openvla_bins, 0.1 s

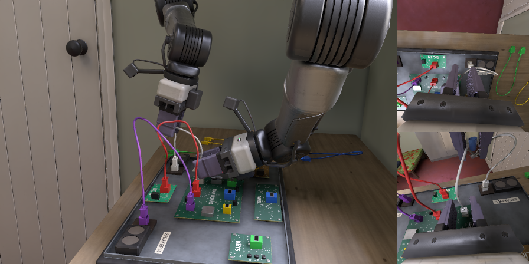R 9 66 769, -92 30 23, 15 -27 95, 30. L -63 -10 792, -26 90 34, 29 -26 92, 21. Base. Camera 344, 1 -96 -27

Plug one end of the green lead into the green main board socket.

130 127 127 128 128 128 81 129 123 126 128 128 128 58 128 128 128
